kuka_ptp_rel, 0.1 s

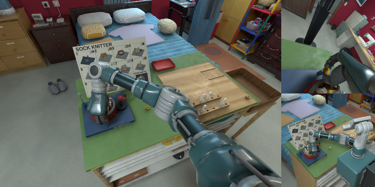R joints 63 13 -62 61 92 -106 -106, 519 7 97, 0 1 -100, -89 45 0, 21, tips 15 26 124, 24 62 125, 6 63 126, -10 43 56, -22 42 51. Torso joints 708. Base. Head -20 47. Camera 129 -29 649, 64 -23 -73, -34 -94 0

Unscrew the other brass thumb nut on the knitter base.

PTP_REL {A1 -2.32, A2 3.09, A3 2.15, A4 5.00, A5 -0.76, A6 5.48, A7 10.03}
GRIP(22.9)
SET_index({index_x 0.1, index_y 0.9, index_z 0.2})
SET_middle({middle_x -0.1, middle_y 1.0, middle_z 0.2})
